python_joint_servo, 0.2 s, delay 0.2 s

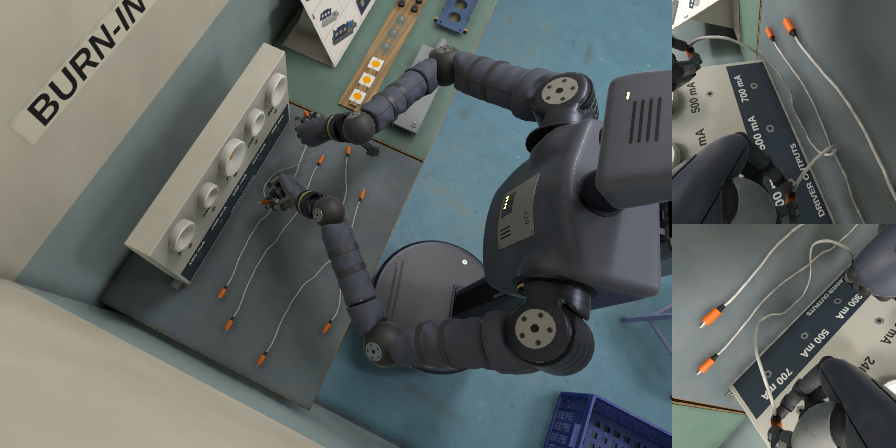R joints 50 37 -63 107 13 -88 -26, 594 -239 153, 45 -78 -42, 58 62 -53, 1, tips 15 35 124, 16 57 126, 6 44 67, -10 41 59, -22 41 53. L joints 40 12 -57 87 7 -53 -34, 638 -12 86, 75 29 -60, -26 96 14, 1, tips 14 -35 124, 16 -58 126, 6 -44 65, -10 -42 58, -22 -41 53. Torso joints 733. Base. Camera 429 367 1105, 2 -34 -94, -97 -24 6
right.servo_j([0.880, 0.648, -1.107, 1.865, 0.220, -1.535, -0.453])
right.gripper.move(0.001)
right.move_thumb(0.015, 0.035, 0.124)
right.move_index(0.016, 0.057, 0.126)
right.move_middle(0.006, 0.044, 0.067)
right.move_ring(-0.010, 0.041, 0.059)
right.move_little(-0.022, 0.041, 0.053)
left.servo_j([0.692, 0.206, -0.989, 1.514, 0.125, -0.920, -0.590])
left.gripper.move(0.001)
left.move_thumb(0.014, -0.035, 0.124)
left.move_index(0.016, -0.058, 0.126)
left.move_middle(0.006, -0.044, 0.065)
left.move_ring(-0.010, -0.042, 0.058)
left.move_little(-0.022, -0.041, 0.053)
torso.move(0.733)
base.move(0.000, 0.000, 0.000)

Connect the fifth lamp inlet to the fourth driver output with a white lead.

right.servo_j([0.945, 0.701, -1.094, 1.857, 0.429, -1.379, -0.715])
right.gripper.move(0.000)
right.move_thumb(0.016, 0.041, 0.122)
right.move_index(0.017, 0.051, 0.124)
right.move_middle(0.006, 0.044, 0.066)
right.move_little(-0.021, 0.040, 0.054)
left.servo_j([0.807, 0.167, -1.094, 1.364, 0.440, -0.697, -0.825])
left.gripper.move(0.000)
left.move_thumb(0.014, -0.043, 0.122)
left.move_index(0.017, -0.050, 0.124)
left.move_middle(0.006, -0.045, 0.065)
left.move_ring(-0.011, -0.043, 0.058)
left.move_little(-0.022, -0.041, 0.054)
